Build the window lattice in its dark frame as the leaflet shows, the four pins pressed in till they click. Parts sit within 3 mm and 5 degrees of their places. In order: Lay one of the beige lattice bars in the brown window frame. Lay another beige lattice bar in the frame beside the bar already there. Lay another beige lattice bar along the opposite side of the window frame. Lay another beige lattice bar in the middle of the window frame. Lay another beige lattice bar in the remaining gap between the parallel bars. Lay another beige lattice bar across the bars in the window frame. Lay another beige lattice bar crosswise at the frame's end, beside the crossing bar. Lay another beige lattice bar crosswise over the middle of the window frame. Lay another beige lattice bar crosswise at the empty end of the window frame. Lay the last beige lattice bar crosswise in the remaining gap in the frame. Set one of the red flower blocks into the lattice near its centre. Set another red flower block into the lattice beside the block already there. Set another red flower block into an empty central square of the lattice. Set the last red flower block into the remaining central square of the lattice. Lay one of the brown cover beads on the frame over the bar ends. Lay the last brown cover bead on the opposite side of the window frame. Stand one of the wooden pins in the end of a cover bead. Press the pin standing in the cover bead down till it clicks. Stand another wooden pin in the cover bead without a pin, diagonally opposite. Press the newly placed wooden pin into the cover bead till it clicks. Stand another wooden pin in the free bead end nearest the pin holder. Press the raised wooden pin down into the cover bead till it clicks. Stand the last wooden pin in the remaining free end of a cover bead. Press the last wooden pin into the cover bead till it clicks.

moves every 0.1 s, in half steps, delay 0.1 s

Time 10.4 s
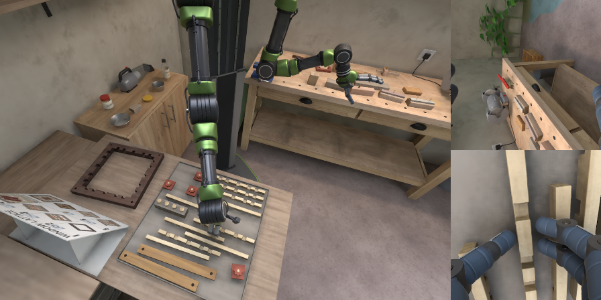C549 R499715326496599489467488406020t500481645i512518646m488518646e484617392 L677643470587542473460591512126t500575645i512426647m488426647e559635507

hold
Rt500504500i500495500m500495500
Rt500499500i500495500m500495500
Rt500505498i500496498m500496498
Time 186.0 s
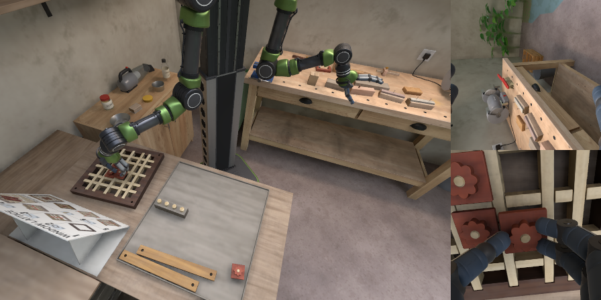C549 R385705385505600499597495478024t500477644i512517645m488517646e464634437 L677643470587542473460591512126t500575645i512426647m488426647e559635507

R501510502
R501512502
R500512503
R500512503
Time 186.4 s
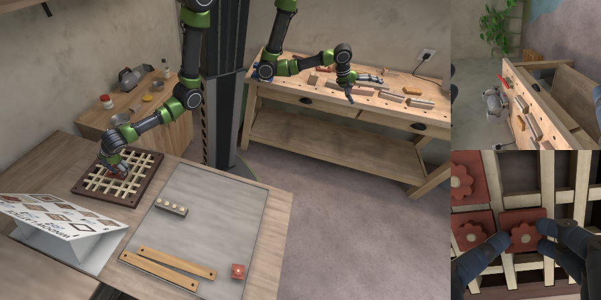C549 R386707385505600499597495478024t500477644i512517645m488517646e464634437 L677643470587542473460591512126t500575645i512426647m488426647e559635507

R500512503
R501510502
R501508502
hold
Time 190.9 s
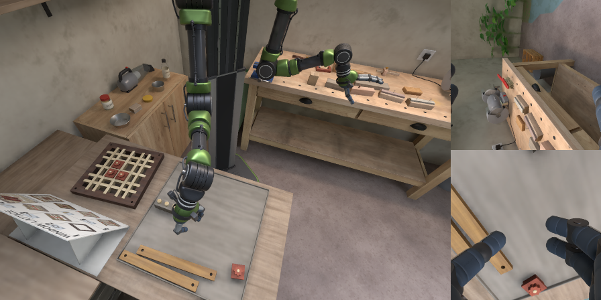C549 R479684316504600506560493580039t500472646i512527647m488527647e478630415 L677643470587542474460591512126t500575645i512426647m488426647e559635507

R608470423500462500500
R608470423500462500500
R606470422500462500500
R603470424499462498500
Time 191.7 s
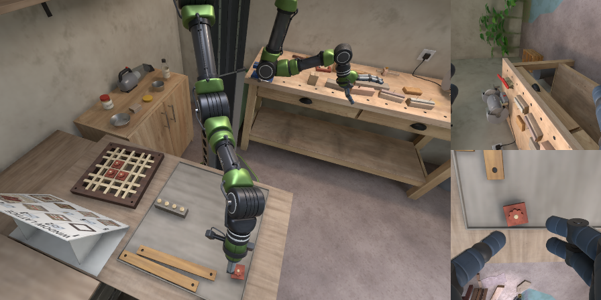C549 R514675290501600508520492598039t500472646i512527647m488527647e493612388 L677643470587542473460591512126t500575645i512426647m488426647e559635507

R528498481499490498500
R514502492
R504502499
hold
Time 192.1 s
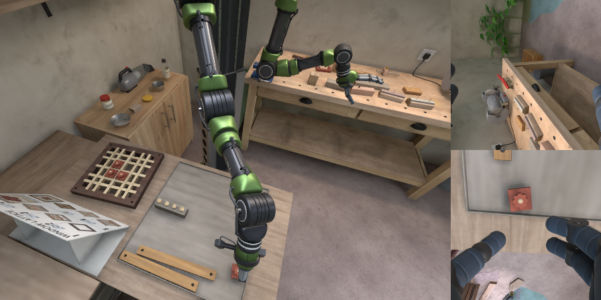C549 R519675286501600508514492599039t500472646i512527647m488527647e496606382 L677643470587542473460591512126t500575645i512426647m488426647e558635507

hold
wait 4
R500500503 L500502503
R500508503e500506497 L500510503e503510500
R500522503e500522497 L500524503e503526500
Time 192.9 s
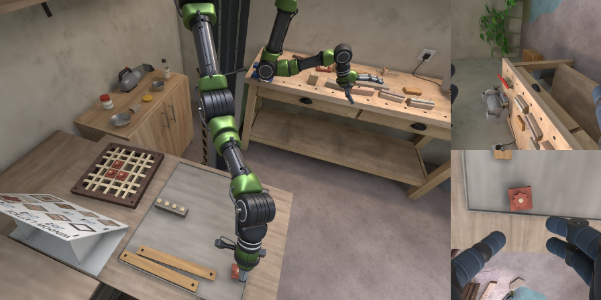C549 R520675286501600507514493599039t500472646i512527647m488527647e496606382 L677643470587542473460591512126t500575645i512426647m488426647e559635507

R500538503e500538497 L498540501e503542500
R500554503e502544496 L498554501e500550500
R498560501e501546494 L498560501e498552501
R498558501e501546494 L500560503e498552501
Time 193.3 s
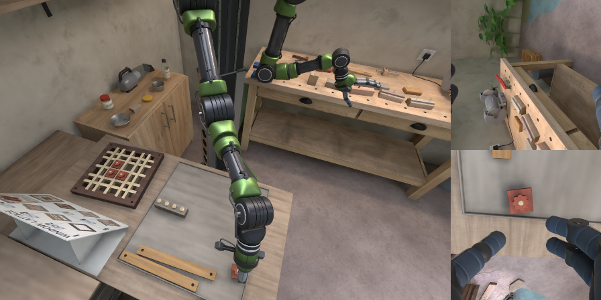C549 R520681287501600507514492599039t500472646i512527647m488527647e496612382 L677649470587542473460591512126t500575645i512426647m488426647e558640507

R498552501e500548497 L500556503e500552500
R498550504e500548497 L500552503e503552500
R498548504e500548497 L500550503e503552500
R500546503e500548497 L500548503e503552500
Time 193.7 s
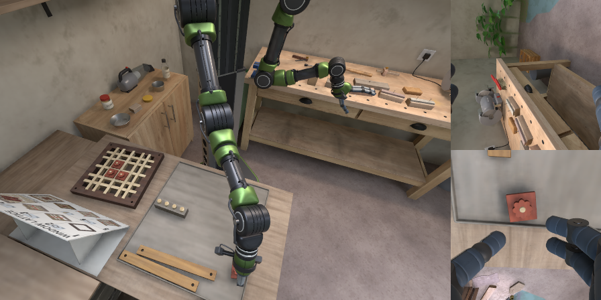C549 R519691286501600507514493599039t500472646i512527647m488527647e496620382 L677659470587542473460591512126t500575645i512426647m488426647e558649507

R500550503e502548496 L500550503e503552500
R500548503e500548497 L498548501e503552500
R500548503e500548497 L498548501e503552500
R500544503e500548497 L498544501e504552499
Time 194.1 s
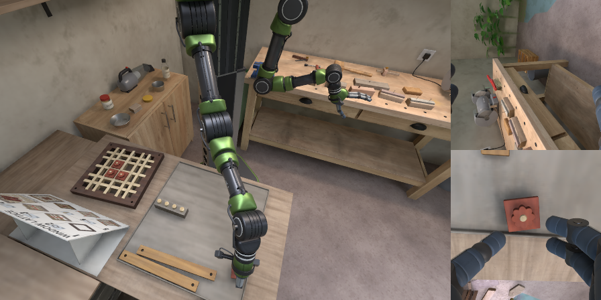C549 R519700287501600507514492599039t500472646i512527647m488527647e496629382 L677668470587542473460591512126t500575645i512426647m488426647e558658507

R500534503e502548499 L500536503e506552498
R500520503e500532497 L500522503e506536498
L500508503
hold
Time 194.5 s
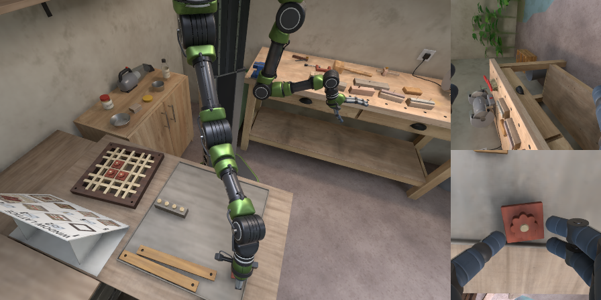C549 R520707287501600507514492599039t500472646i512527647m488527647e496638382 L677675470587542473460591512126t500575645i512426647m488426647e558666507

hold
hold
R497504502500498500500
R497510502
R497516502
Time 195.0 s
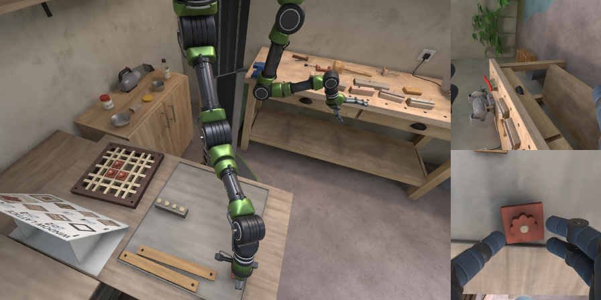C549 R520707287501600507514493599039t500472646i512527647m488527647e496638382 L677675470587542473460591512126t500575645i512426647m488426647e559667507

R498520501
R498518501
R500516503
R500510503
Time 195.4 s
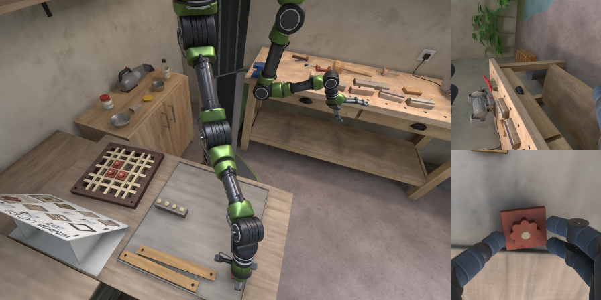C549 R519710287501600508513492599039t500472646i512527647m488527647e496638381 L677675470587542473460591512126t500575645i512426647m488426647e559667507

hold
hold
hold
Rt500505500i500496500m500496500
Ri500495500m500495500
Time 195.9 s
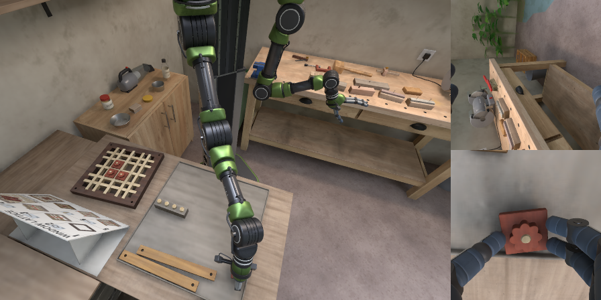C549 R519712287501600508513492599039t500472646i512527647m488527647e496637381 L677675470587542473460591512126t500575645i512426647m488426647e559667507

Rt500505500i500495500m500495500
Rt500506500i500495500m500495500
Rt500505500i500495500m500495500
Rt500506500i500495500m500499500
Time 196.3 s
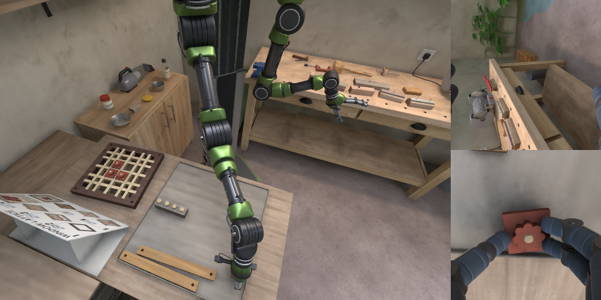C549 R519712287501600507513493599028t500477646i512522647m488522647e496637381 L677675470587542473460591512126t500575645i512426647m488426647e559667507

Rt500503499i500498499m500498499
Rt500509497i500494498m500493498
Rt500514494i500490496m500488496
Rt500515494i500488496m500487496
R500500503t500515494i500488496m500487496
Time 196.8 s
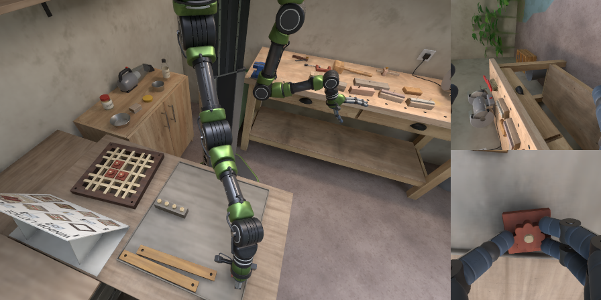C549 R519712287501600507513493599023t500480645i512520646m488521646e496638381 L677675470587542473460591512126t500575645i512426647m488426647e559667507

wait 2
R500486503
R498470504
R492444509500502500500
R481428518500506500500
R456422537500516500500
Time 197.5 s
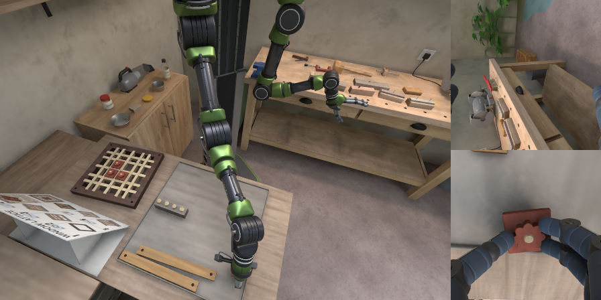C549 R519708287501600507513492599023t500480645i512520646m488521646e496639383 L677675470587542474460591512126t500575645i512426647m488426647e559667507

R430430560500524500500
R409454579502532499500
R398476587502536499500
R393492591500538500500
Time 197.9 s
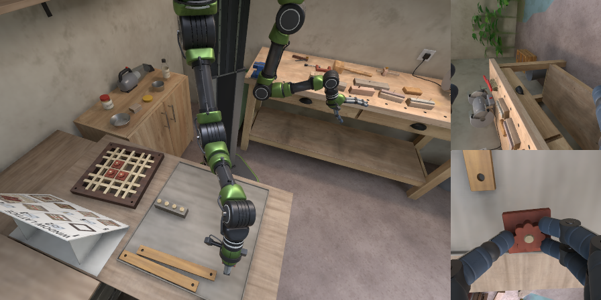C549 R509696295502600507525493597023t500480645i512520646m488521646e490648392 L677675470587542473460591512126t500575645i512426647m488426647e559667507

R392498592501540502500
R393500594501540502500
R393500594501540502500
R393500594501538502500
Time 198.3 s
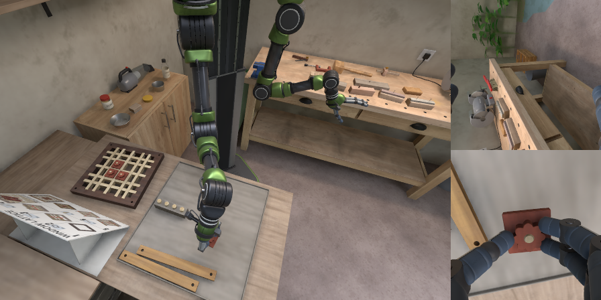C549 R491695311504600506547493588023t500480645i512520646m488521646e483658406 L677675470587542473460591512126t500575645i512426647m488426647e559667507

R392500592501538502500
R392500592501538502500
R392500592501540502500
R393500591501540502500
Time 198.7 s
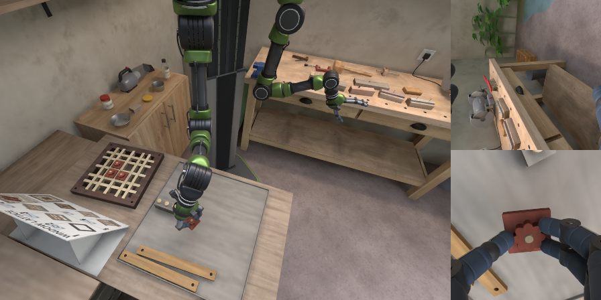C549 R472695326505600505565493575023t500480645i512520646m488521646e477664420 L677675470587542473460591512126t500575645i512426647m488426647e559667507

R393500591501540502500
R395500593501538502500
R393500594501538502500
R393500594501538502500
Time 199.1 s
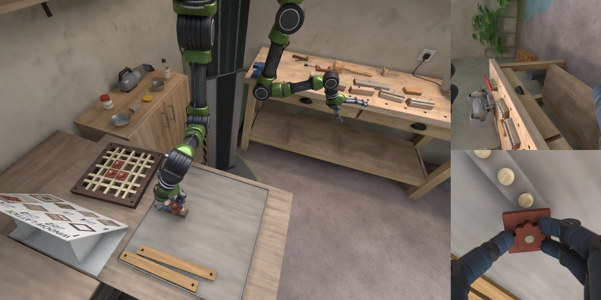C549 R454695342506600503581493558023t500480645i512520646m488521646e474666431 L677675470587542473460591512126t500575645i512426647m488426647e559667507

R395500593501540502500
R393500591501540502500
R393500591501538502500
R393500591501538502500
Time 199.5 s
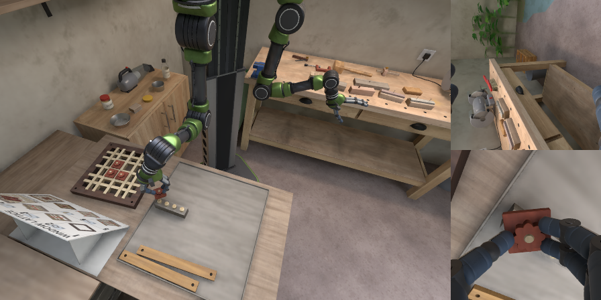C549 R435695358506600502593493537023t500480645i512520646m488521646e474668440 L677675470587542473460591512126t500575645i512426647m488426647e559667507

R395500593500538503500
R395498593500538503500
R395498593500538503500
R393500591501538502500
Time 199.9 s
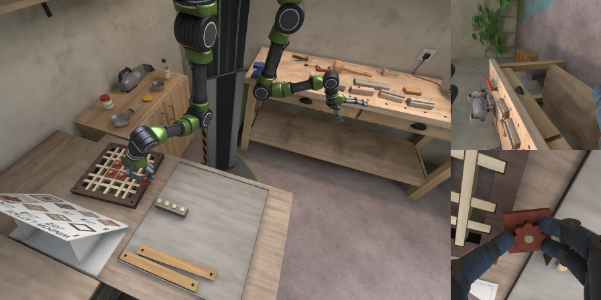C549 R417695373506600500599494515023t500480645i512520646m488521646e474668444 L677675470587542473460591512126t500575645i512426647m488426647e559667506

R393502591501538502500
R398510587501536502500
R408518580502534503500
R427532562502526503500
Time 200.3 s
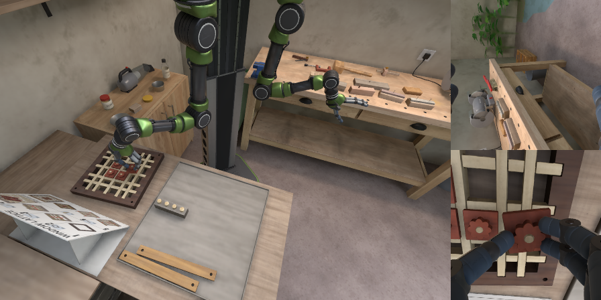C549 R399696389506600499599494492023t500480645i512520646m488521646e472668444 L677675470587542473460591512126t500575645i512426647m488426647e559667506

R448540543501518502500
R470540526501510502500
R485530514501506502500
R495516507
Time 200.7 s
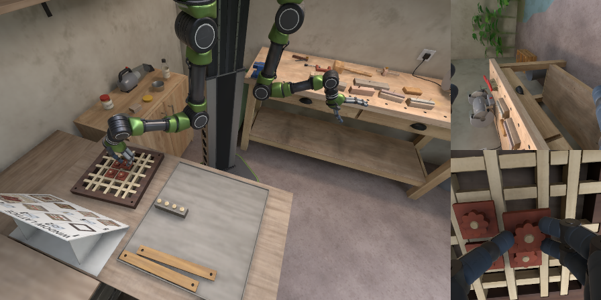C549 R388702397506600499598494479023t500480645i512520646m488521646e470668443 L677675470587542473460591512126t500575645i512426647m488426647e559667506

hold
hold
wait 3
R500500500
hold
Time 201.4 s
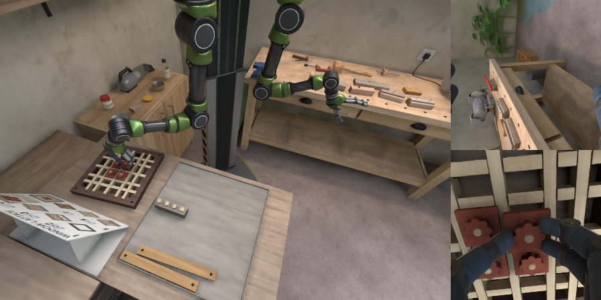C549 R388704398505600499597495478023t500480645i512520646m488521646e470668443 L677675470587542473460591512126t500575645i512426647m488426647e559667506

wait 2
R501500502
R502500503
R503502508
R503506508
R502510506
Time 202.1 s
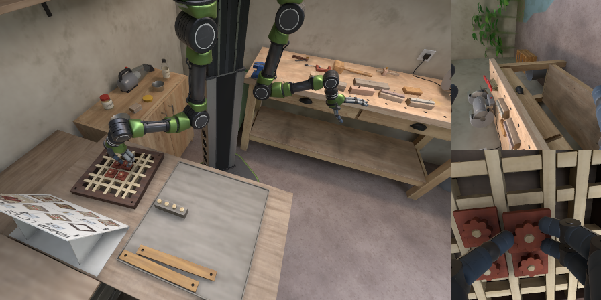C549 R388705398505600499597495478023t500480645i512520646m488521646e470668443 L677675470587542473460591512126t500575645i512426647m488426647e559667506

R501512502
R500512500
R500512500
R501512502
